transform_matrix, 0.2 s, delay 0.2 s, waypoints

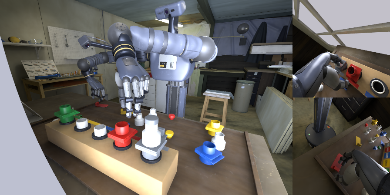R 423 -361 60, 7 -23 -97, -28 93 -24, 34, tips 14 22 124, 24 72 125, 7 72 125, -10 41 66, -21 39 60. L 710 129 191, 4 2 -100, -54 -84 -4, 57, tips 15 -11 124, 24 -82 126, 6 -82 126, -10 -41 61, -21 -39 57. Base. Camera 972 344 321, -82 -49 -29, -51 86 0
right matrix: -0.958 -0.280 0.067 0.423 -0.287 0.929 -0.232 -0.361 0.003 -0.241 -0.970 0.060; gripper: 0.034; thumb: 0.014 0.022 0.124; index: 0.024 0.072 0.125; middle: 0.007 0.072 0.125; ring: -0.010 0.041 0.066; little: -0.021 0.039 0.060
left matrix: 0.838 -0.544 0.039 0.710 -0.545 -0.838 0.017 0.129 0.023 -0.036 -0.999 0.191; gripper: 0.057; thumb: 0.015 -0.011 0.124; index: 0.024 -0.082 0.126; middle: 0.006 -0.082 0.126; ring: -0.010 -0.041 0.061; little: -0.021 -0.039 0.057
base: 0.000 0.000 0.000

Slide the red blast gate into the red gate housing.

right matrix: -0.961 -0.269 0.062 0.422 -0.276 0.933 -0.229 -0.360 0.003 -0.237 -0.972 0.059; gripper: 0.035; thumb: 0.015 0.022 0.124; index: 0.023 0.071 0.125; ring: -0.010 0.040 0.066; little: -0.021 0.039 0.059
left matrix: 0.767 -0.641 0.034 0.674 -0.641 -0.767 0.008 0.148 0.021 -0.028 -0.999 0.203; thumb: 0.016 -0.011 0.124; index: 0.024 -0.083 0.126; middle: 0.006 -0.083 0.126; ring: -0.010 -0.039 0.064; little: -0.022 -0.040 0.058
base: 0.000 0.000 0.001
